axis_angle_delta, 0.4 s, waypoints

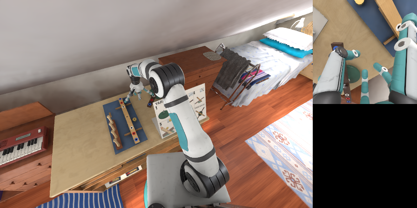R 654 277 134, 3 -1 -100, 97 26 3, 49, tips 0 -32 147, 111 -36 131, 19 26 146, -19 27 147, -112 -36 130. Base. Camera 18 183 828, 61 -5 -79, -8 -100 0

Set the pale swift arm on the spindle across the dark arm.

position: -2.3 3.6 0.1; rotation: -0.01 0.03 1.00 34.9; gripper: 4.9; thumb: 0.0 0.0 0.1; index: 0.2 -0.1 -0.1; middle: 0.0 0.0 0.0; ring: 0.0 0.0 0.0; little: -0.2 -0.1 -0.2
base: 0.0 0.0 0.0
